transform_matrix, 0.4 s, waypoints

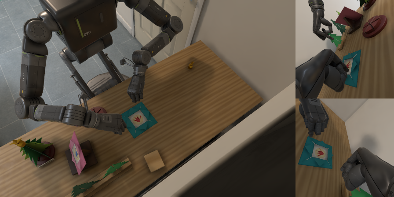R 509 -200 125, 23 8 -97, 50 84 19, 0, tips 21 44 80, 17 47 124, 6 44 74, -10 40 66, -22 38 60. L 425 -35 56, 36 -14 -92, -39 87 -29, 0, tips 21 -44 80, 17 -50 125, 6 -44 74, -10 -40 66, -22 -38 59. Camera 779 -299 928, -33 32 -89, 67 74 2
right matrix: -0.833 0.505 0.227 0.509 0.533 0.842 0.082 -0.200 -0.150 0.189 -0.970 0.125; gripper: 0.000; thumb: 0.021 0.044 0.080; index: 0.017 0.047 0.124; middle: 0.006 0.044 0.074; ring: -0.010 0.040 0.066; little: -0.022 0.038 0.060
left matrix: -0.846 -0.393 0.360 0.425 -0.465 0.874 -0.140 -0.035 -0.260 -0.287 -0.922 0.056; gripper: 0.000; thumb: 0.021 -0.044 0.080; index: 0.017 -0.050 0.125; middle: 0.006 -0.044 0.074; ring: -0.010 -0.040 0.066; little: -0.022 -0.038 0.059

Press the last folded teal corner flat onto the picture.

right matrix: -0.833 0.505 0.227 0.508 0.533 0.843 0.080 -0.199 -0.151 0.188 -0.971 0.124; thumb: 0.021 0.045 0.080; middle: 0.006 0.044 0.075; ring: -0.010 0.040 0.067
left matrix: -0.847 -0.394 0.357 0.410 -0.465 0.874 -0.139 0.039 -0.258 -0.284 -0.924 0.116; thumb: 0.021 -0.044 0.081; index: 0.017 -0.048 0.125; little: -0.022 -0.039 0.059
